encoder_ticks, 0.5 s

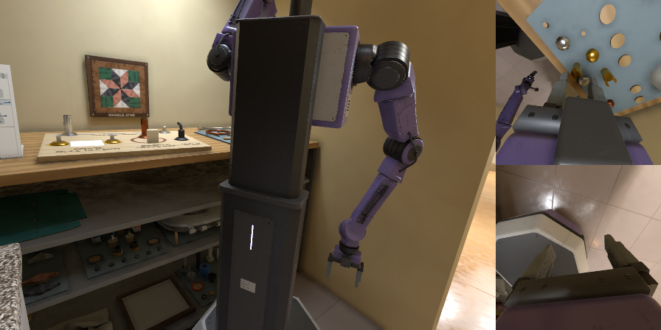R joints 39 23 40 64 -147 -26 118, 199 -242 421, 0 0 -100, 0 -100 0, 94. L joints 162 -12 -1 125 29 -45 111, 413 227 988, 0 2 -100, 94 34 1, 42. Torso joints 759. Base. Camera -740 -228 1082, 88 39 -27, 43 -90 7
2492,2308,2498,2772,374,1755,3391,94,3896,1909,2041,3466,2379,1532,3312,42,759,0,0,2048

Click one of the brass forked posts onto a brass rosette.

2493,2310,2498,2775,373,1753,3392,94,3837,1924,2075,3456,2349,1606,3323,42,759,0,0,2048
